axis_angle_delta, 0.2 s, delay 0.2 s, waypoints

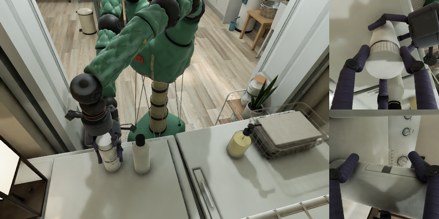R 731 247 81, 67 69 -27, -19 52 83, 85. L 727 224 187, 0 1 -100, -70 -71 0, 56. Camera 930 556 754, -59 -31 -75, -53 85 6

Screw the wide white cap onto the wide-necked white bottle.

right position: 0.0 0.0 0.1; rotation: 0.21 -0.01 -0.98 0.8; gripper: 7.6
left position: 0.0 -0.1 -0.2; rotation: -0.01 0.00 -1.00 38.1; gripper: 4.7
